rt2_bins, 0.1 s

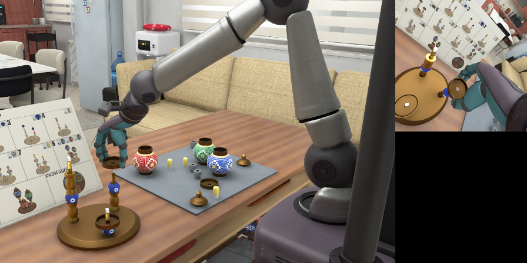R 564 180 167, 0 0 -100, 100 4 0, 53, tips 15 13 124, 24 81 126, 6 81 125, -10 43 56, -22 42 51. Base. Camera -220 772 566, 61 -73 -31, -76 -65 2

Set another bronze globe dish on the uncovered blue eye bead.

0 128 128 125 128 128 128 154 128 128 128 128 128 128 128 128 128 128 128 128 128 128 128 128 128 128
